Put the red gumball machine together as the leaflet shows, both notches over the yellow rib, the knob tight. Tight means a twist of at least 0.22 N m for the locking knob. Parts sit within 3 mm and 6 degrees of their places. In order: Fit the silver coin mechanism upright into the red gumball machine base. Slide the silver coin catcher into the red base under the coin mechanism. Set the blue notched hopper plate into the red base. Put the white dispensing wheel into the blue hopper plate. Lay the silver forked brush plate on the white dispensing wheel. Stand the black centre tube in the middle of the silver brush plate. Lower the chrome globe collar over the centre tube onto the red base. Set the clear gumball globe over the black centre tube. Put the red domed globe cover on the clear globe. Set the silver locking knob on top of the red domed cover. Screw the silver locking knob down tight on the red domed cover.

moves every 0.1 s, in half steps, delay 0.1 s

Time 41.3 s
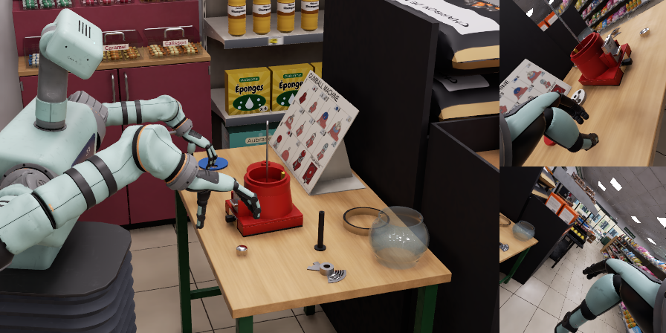C524 R489653536520597511597479508081t513490603i518589604m503590605e399638488 L463732765505600495401505511026t513480604i518442605m503441605e370686746

L500498610483444496500
L497498610484444493500
L495502611485444491500
L496504608487446490500
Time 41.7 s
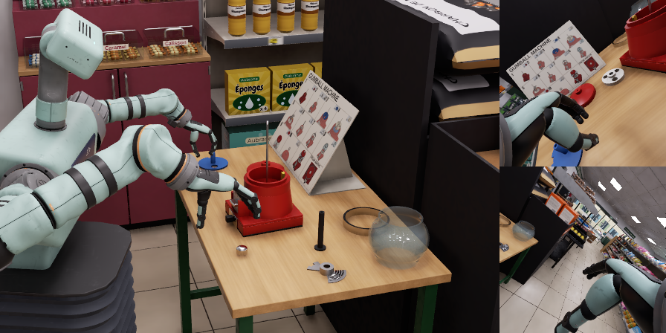C524 R489653536520597511597479508081t513490603i518589604m503590605e399638488 L463732789512598483405506469029t513481605i518440605m503440605e376686748

L497506605487444490500
L498510593488444488500
L498514574490446487500
L499514545493454488500
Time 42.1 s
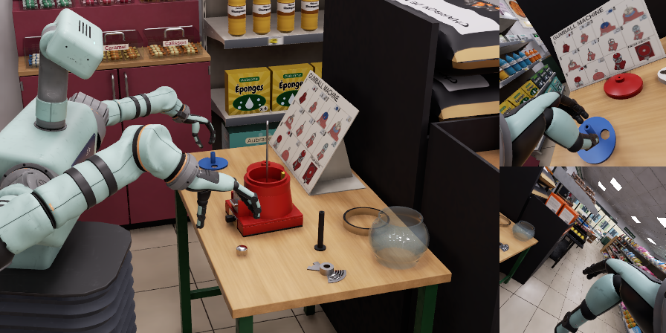C524 R489653536520597511597479508081t513490603i518589604m503590605e399638488 L464733808525595479423507437029t513481605i518440605m503440605e387687750

L501512521496466490500
hold
L500500500502494499500
L499498498502498499500
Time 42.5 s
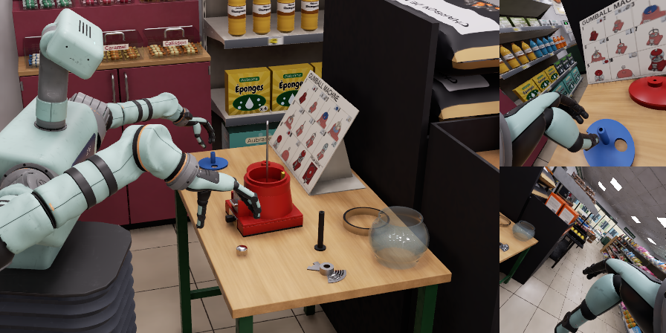C524 R489653536520597511597479508081t513490603i518589604m503590605e399638488 L464737817538591484445508417029t513481605i518440605m503440605e388688750

hold
hold
Lt500503501i500496501m500504499
Lt500512502i499486502m500514489
